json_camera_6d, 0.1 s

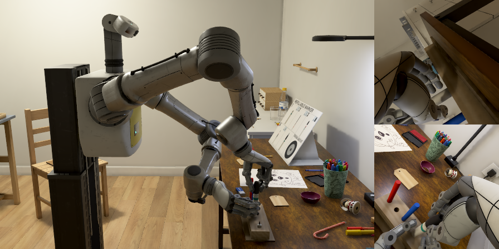R 233 211 1243, 1 97 23, 95 -8 29, 12, tips 16 34 134, 26 63 136, 7 63 135, -11 47 60. L 225 279 1256, 98 18 9, -3 -32 95, 32, tips 15 -27 134, 25 -74 136, 6 -74 135, -11 -75 131. Base. Camera 622, -1 -97 -23
{"right": {"position": [0.233, 0.211, 1.243], "rotation": [-0.299, -0.217, 0.929, 0.954, -0.076, 0.289], "gripper": 0.012, "thumb": [0.016, 0.034, 0.134], "index": [0.026, 0.063, 0.136], "middle": [0.007, 0.063, 0.135], "ring": [-0.011, 0.047, 0.060]}, "left": {"position": [0.225, 0.279, 1.256], "rotation": [-0.197, 0.929, 0.313, -0.027, -0.324, 0.946], "gripper": 0.032, "thumb": [0.015, -0.027, 0.134], "index": [0.025, -0.074, 0.136], "middle": [0.006, -0.074, 0.135], "ring": [-0.011, -0.075, 0.131]}, "base": [0.000, 0.000, 0.000]}

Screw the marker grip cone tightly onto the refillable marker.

{"right": {"position": [0.233, 0.214, 1.243], "rotation": [-0.299, -0.217, 0.929, 0.954, -0.075, 0.290], "gripper": 0.000, "thumb": [0.016, 0.049, 0.130], "index": [0.024, 0.056, 0.133], "middle": [0.007, 0.056, 0.133], "ring": [-0.011, 0.046, 0.060]}, "left": {"position": [0.226, 0.279, 1.256], "rotation": [-0.197, 0.929, 0.313, -0.027, -0.324, 0.946], "gripper": 0.032, "thumb": [0.015, -0.027, 0.134], "index": [0.025, -0.074, 0.136], "middle": [0.006, -0.074, 0.135], "ring": [-0.011, -0.075, 0.131]}, "base": [0.000, 0.000, 0.000]}
